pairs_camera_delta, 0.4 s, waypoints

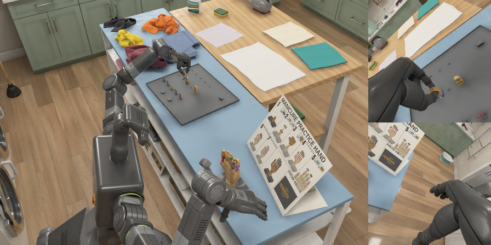R 172 277 1121, 6 73 68, 97 -20 14, 96, tips 15 -12 123, 21 106 124, 4 106 125, -13 107 122, -28 104 102. L 5 -272 2005, 11 70 71, -86 42 -28, 1, tips 15 -34 124, 16 -55 125, 7 -43 65, -9 -41 57, -21 -40 52. Base. Camera 1296, -5 -73 -68

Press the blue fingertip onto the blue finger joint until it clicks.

R: position x=+0 y=+0 z=+0 rotation rx=+0.1 ry=+0.0 rz=+0.0 thumb thumb_x=+0 thumb_y=+0 thumb_z=+0 | L: position x=+25 y=+50 z=-88 rotation rx=-0.4 ry=+0.2 rz=+0.8 grip=-1 thumb thumb_x=+1 thumb_y=-11 thumb_z=-4 index index_x=+2 index_y=+11 index_z=-4 middle middle_x=+0 middle_y=-1 middle_z=-1 ring ring_x=-1 ring_y=-1 ring_z=-1 little little_x=+0 little_y=-2 little_z=-2 | base forward=+0 left=+0 turn_left=+0.0
